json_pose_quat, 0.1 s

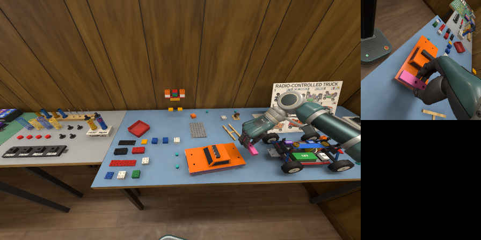R 519 -219 949, 4 -6 -100, -37 93 -7, 16, tips 15 30 124, 23 61 125, 6 61 125, -10 43 56, -22 42 51. Base. Camera 135 13 1395, 72 16 -67, 21 -98 0
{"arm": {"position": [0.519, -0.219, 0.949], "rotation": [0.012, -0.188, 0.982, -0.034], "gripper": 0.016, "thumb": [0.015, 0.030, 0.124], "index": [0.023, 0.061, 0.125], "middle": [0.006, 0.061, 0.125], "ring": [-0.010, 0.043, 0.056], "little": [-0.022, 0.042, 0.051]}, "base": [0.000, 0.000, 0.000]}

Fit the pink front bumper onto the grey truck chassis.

{"arm": {"position": [0.534, -0.272, 0.948], "rotation": [0.011, -0.153, 0.988, -0.033], "gripper": 0.001, "thumb": [0.018, 0.060, 0.112], "index": [0.021, 0.047, 0.119], "middle": [0.005, 0.047, 0.118], "little": [-0.021, 0.041, 0.051]}}
